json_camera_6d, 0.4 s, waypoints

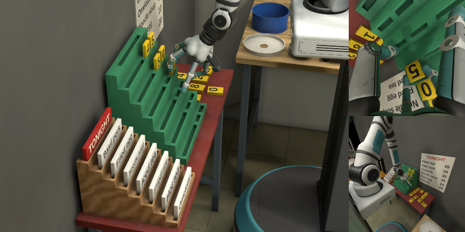R 25 -157 1971, -52 61 60, -82 -56 -14, 66, tips 0 -39 145, 104 -34 137, 26 33 146, -26 33 146, -98 -32 140. Base. Camera 1191, -1 -82 -58
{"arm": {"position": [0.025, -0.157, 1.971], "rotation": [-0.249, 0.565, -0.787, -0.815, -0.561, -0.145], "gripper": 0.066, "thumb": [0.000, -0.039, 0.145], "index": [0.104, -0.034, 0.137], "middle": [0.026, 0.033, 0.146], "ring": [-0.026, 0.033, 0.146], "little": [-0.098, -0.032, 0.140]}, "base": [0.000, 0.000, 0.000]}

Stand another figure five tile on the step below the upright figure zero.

{"arm": {"position": [0.035, -0.157, 1.969], "rotation": [-0.249, 0.565, -0.787, -0.816, -0.560, -0.144], "gripper": 0.074, "thumb": [0.000, -0.046, 0.146], "index": [0.111, -0.036, 0.131], "middle": [0.027, 0.039, 0.146], "ring": [-0.027, 0.039, 0.146], "little": [-0.110, -0.036, 0.131]}, "base": [0.000, 0.000, 0.000]}
